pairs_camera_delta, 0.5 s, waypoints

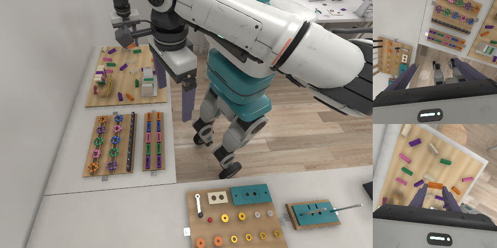R -297 -428 951, -7 47 88, 92 -32 24, 49. L -35 -68 485, -2 56 83, -52 -72 47, 128. Base. Camera 1532, 2 -56 -83

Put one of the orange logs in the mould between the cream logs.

R: position x=+48 y=+64 z=-65 rotation rx=-18.5 ry=+9.4 rz=+2.4 grip=-4 | L: position x=+0 y=+0 z=+0 | base forward=+0 left=+0 turn_left=+0.0
